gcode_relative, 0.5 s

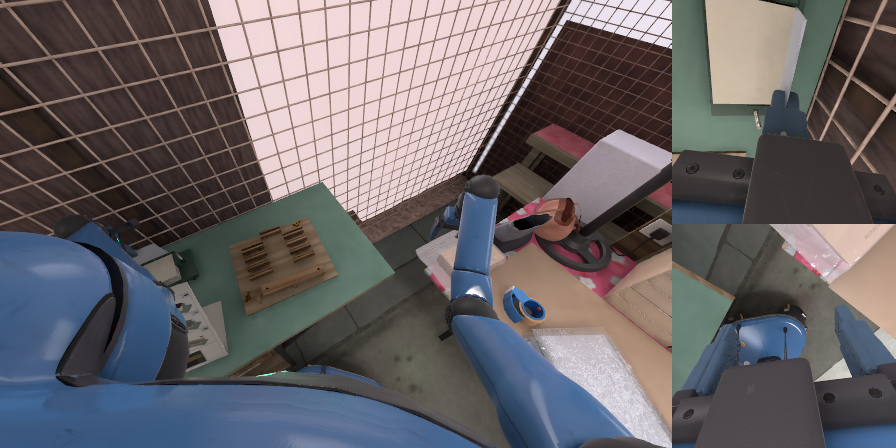R 617 -234 226, 0 0 -100, 0 -100 0, 94. L 332 783 177, 18 18 -97, 68 69 26, 1. Base. Camera 102 18 903, 57 14 -81, 24 -97 0

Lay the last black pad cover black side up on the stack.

T2 G91 G1 X2.6 Y2.9 Z-14.7 A0.0 B0.0 C-0.4 S0.2
